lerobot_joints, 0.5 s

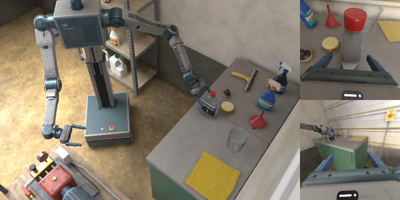R joints 39 -1 49 82 -80 -90, 743 -27 1063, 17 98 -14, 99 -17 0, 109. L joints -14 64 76 21 -32 62, 498 816 992, 58 53 -62, 67 -74 0, 109. Torso joints 926. Camera 1651 363 2540, -61 3 -79, 9 100 -3
{"right_j1.pos": 39.4, "right_j2.pos": -0.7, "right_j3.pos": 49.3, "right_j4.pos": 81.9, "right_j5.pos": -79.8, "right_j6.pos": -89.9, "right_grip.pos": 99, "left_j1.pos": -13.5, "left_j2.pos": 64.3, "left_j3.pos": 76.4, "left_j4.pos": 20.8, "left_j5.pos": -31.6, "left_j6.pos": 61.6, "left_grip.pos": 99, "t1.pos": 926.1}

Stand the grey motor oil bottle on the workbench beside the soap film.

{"right_j1.pos": 39.6, "right_j2.pos": -0.7, "right_j3.pos": 49.1, "right_j4.pos": 81.9, "right_j5.pos": -79.8, "right_j6.pos": -90.0, "right_grip.pos": 99, "left_j1.pos": -35.4, "left_j2.pos": 71.1, "left_j3.pos": 94.3, "left_j4.pos": -13.4, "left_j5.pos": -39.7, "left_j6.pos": 108.1, "left_grip.pos": 99, "t1.pos": 926.1}
